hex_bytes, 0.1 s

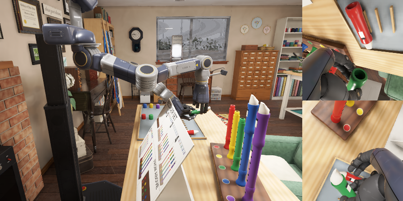R 269 312 920, 10 80 59, -11 60 -79, 48, tips 15 15 125, 24 78 126, 6 77 126, -10 40 66, -21 39 60. L 233 360 961, 97 19 13, 5 -72 70, 21, tips 14 -29 124, 23 -66 125, 6 -65 125, -10 -43 56, -22 -42 51. Base. Camera 496, 0 29 96, 100 1 0

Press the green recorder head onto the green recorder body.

8058078638148027FE97C8008108008007E88008007E3800800800800800800800800800800800800800F15800800800800800800800800800800800800800800800800800800
